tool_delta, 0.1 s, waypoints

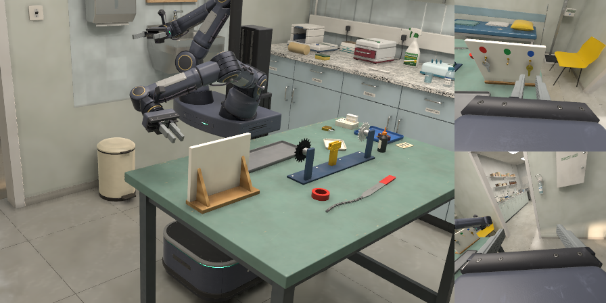R -348 352 2270, -53 7 -85, -84 12 53, 110. L -131 540 1492, 61 34 -72, -76 0 -65, 22. Base. Camera 712, 2 36 93, 100 -6 0

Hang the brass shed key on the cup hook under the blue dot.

R500500501 L502500496500496500500 B500500500
